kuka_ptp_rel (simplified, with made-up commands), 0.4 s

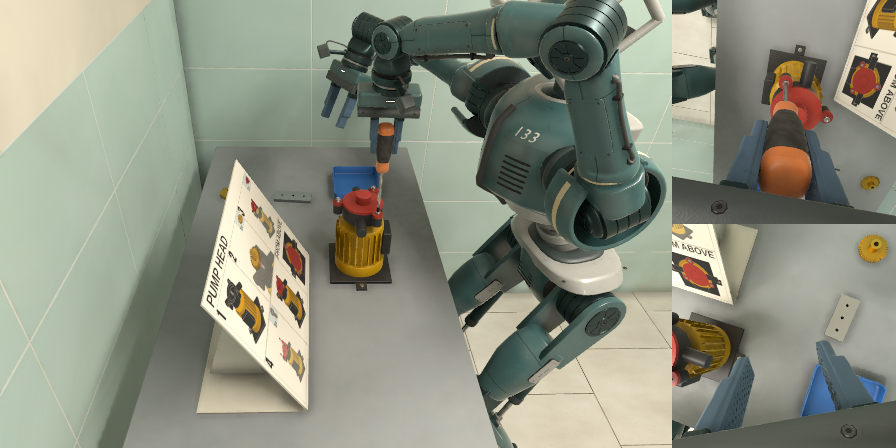R joints 98 77 -71 125 -85 90 30, 404 -286 279, 39 15 -91, 35 -94 0, 56. L joints 154 3 -127 94 -20 70 134, 360 -27 337, -1 -7 -100, 98 -21 0, 29. Torso joints 323. Base. Camera 644 824 808, -18 -78 -59, -98 20 3

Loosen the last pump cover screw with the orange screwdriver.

R: PTP_REL {A1 0.00, A2 -0.13, A3 -0.03, A4 -0.05, A5 -0.05, A6 0.03, A7 0.07}
L: PTP_REL {A1 6.27, A2 -4.40, A3 -6.44, A4 1.38, A5 8.06, A6 -3.58, A7 25.78}
L: GRIP(0.0)
